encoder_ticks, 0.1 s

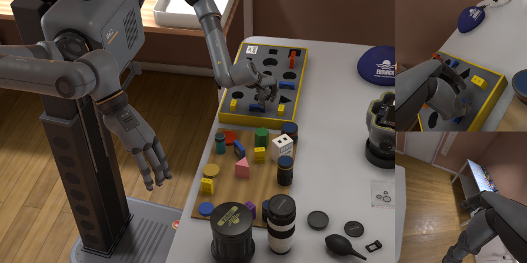R joints 63 138 -55 109 -73 65 -152, 420 -477 600, -1 0 -100, 87 -50 -1, 96, tips 17 -13 122, 29 106 123, 6 107 125, -18 107 121. L joints 22 58 -66 107 18 -91 135, 458 324 110, 0 1 -100, -31 -95 -1, 27, tips 17 -25 123, 25 -68 125, 6 -69 125, -13 -40 67. Torso joints 759. Base. Camera 894 -1243 1517, -30 66 -69, 93 35 -7
2761,3618,1426,3289,1221,2785,318,96,17,-13,122,29,106,123,6,107,125,-18,107,121,2299,2713,1295,3269,2253,1013,3588,27,17,-25,123,25,-68,125,6,-69,125,-13,-40,67,759,0,0,2048

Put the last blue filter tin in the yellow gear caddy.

2761,3618,1426,3288,1222,2786,317,96,17,-13,122,29,106,124,6,107,125,-18,107,121,2314,2676,1248,3304,2208,990,3579,27,17,-25,123,26,-68,125,6,-69,125,-13,-41,66,759,0,0,2048
